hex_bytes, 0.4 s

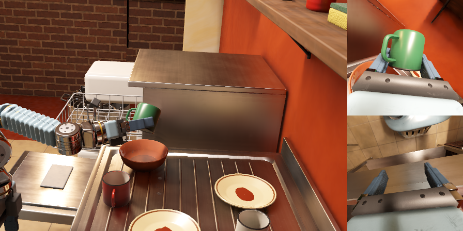R -328 587 657, 0 100 0, 1 0 100, 94. L -58 487 1065, 92 -8 39, 31 -47 -83, 73. Camera 1529, 2 39 92, 100 -5 0

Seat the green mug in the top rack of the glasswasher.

80080080080080080000088B7E3870A904CC45A535
